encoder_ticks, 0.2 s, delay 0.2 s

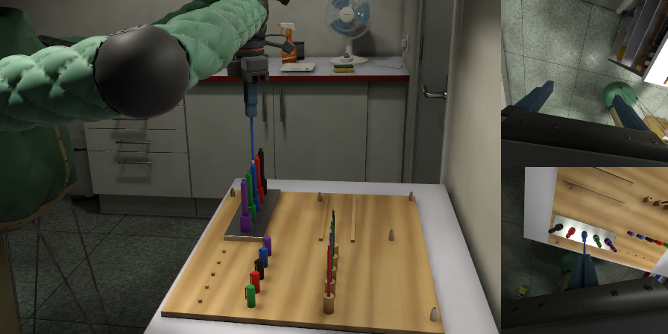R joints 101 24 -87 113 -78 93 60, 620 75 260, 0 0 -100, 49 -87 0, 3. L joints -13 85 40 109 94 -116 17, 538 692 320, 0 0 -100, 0 -100 0, 110. Torso joints 608. Base. Camera 842 -1095 555, -18 92 -34, 98 18 -4
3198,2321,1061,3330,1163,3105,2726,3,1896,3015,2503,3285,3114,723,2244,110,608,0,0,2048

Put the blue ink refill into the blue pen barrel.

3184,2322,1051,3335,1146,3094,2728,0,1896,3016,2503,3284,3114,723,2244,110,608,0,0,2048
